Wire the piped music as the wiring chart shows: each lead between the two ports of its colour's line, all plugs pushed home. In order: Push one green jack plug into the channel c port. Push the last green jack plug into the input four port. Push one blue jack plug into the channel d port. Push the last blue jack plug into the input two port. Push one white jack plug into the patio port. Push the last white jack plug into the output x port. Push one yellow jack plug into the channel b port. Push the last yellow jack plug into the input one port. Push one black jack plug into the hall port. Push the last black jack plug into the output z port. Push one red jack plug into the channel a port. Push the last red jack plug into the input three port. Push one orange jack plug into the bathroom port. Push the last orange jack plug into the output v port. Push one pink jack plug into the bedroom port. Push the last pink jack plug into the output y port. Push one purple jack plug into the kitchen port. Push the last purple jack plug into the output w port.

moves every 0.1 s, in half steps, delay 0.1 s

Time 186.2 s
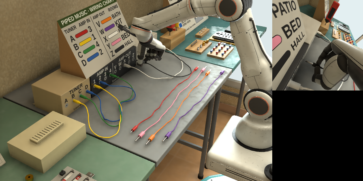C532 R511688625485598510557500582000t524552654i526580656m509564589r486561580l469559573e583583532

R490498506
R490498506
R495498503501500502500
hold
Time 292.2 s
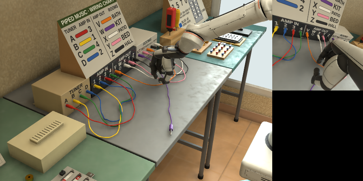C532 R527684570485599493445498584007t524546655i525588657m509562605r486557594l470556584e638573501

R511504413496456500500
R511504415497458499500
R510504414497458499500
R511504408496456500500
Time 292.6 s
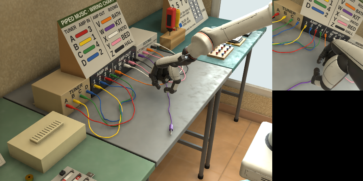C532 R530685554489599489424499566007t524546655i525588657m509562605r486557594l470556584e644573498

R511504408496454500500
R510502406496454500500
R510504406496454500500
R509504416496460500500
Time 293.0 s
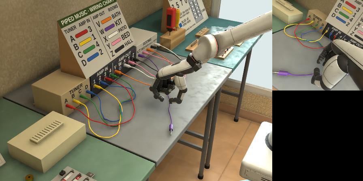C532 R533687531494599486406499534007t524546655i525588657m509562605r486557594l470556584e651573494

R506506427494466499500
R505510447496474500500
R503516467496482500500
R501512483
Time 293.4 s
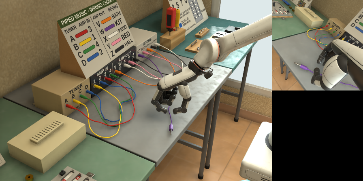C532 R535689518498599484401499511007t524546655i525588657m509562605r486557594l470556584e651573495

R500504496497498499500
hold
hold
R500510486
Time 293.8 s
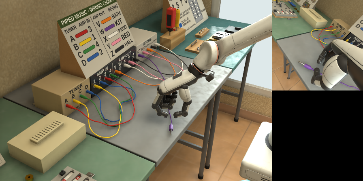C532 R535690516498599483400500509007t524546655i525588657m509562605r486557594l470556584e650573495

R500522474500502500500
R501532471
R502530480498502501500
R503526489498502501500
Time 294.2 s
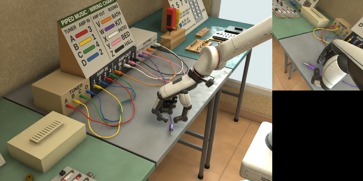C532 R535694512499599483401500510007t524546655i525588657m509562605r486557594l470556584e649573496

R501518497
R502510499
hold
hold
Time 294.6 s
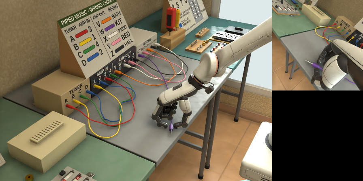C532 R535699511498598483401500511007t524547654i525587657m509562605r486557594l470556584e647573497

Rt500502500i500497500
Rt500504500i500495500
Rt500504500i500495500
Rt500503500i500495500
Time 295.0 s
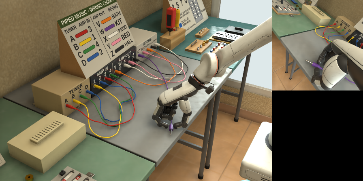C532 R535699510498598483401500511002t524549654i525584657m509562605r486557594l470556584e647573497

Rt500499500i500498500
R501500502t501501499i501498498r500500499l501500499
Rt501504498i501495497m500500496r500500496l501501496
Rt501507497i501494497
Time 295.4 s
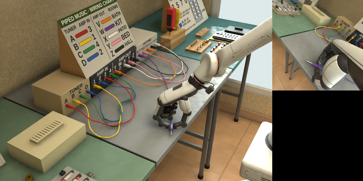C532 R535699511498598483401500511001t525550654i526582656m509562605r486557593l470556584e647573497

Rm500500495r500500496l501501496
Rt501507498i501494498m500500495r500500496l501501497
Rr500500496l500501497
Rt501507497i501493497m500500496r499501496l500500497
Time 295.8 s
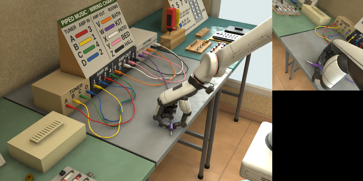C532 R535699511498598483401500511000t525551654i526581656m509562598r486557587l470557578e647573497

Rm500500496r499501496l500501497
R501496502t501508496i502492496m500500496r500501496l500501497
R500482504t501511495i502489495m500500496r500501497l500501497
R500466512500504500500t501512495i502488494m500501496r500502498
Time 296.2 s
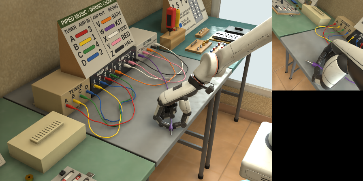C532 R535699511498598483401500511000t525552654i526581656m509562593r486558583l469558575e647573497

R497462533500520500500r499502498l500501498
R491466553500534500500m500501498
R489476554500536500500r499502498
R489486550500534500500
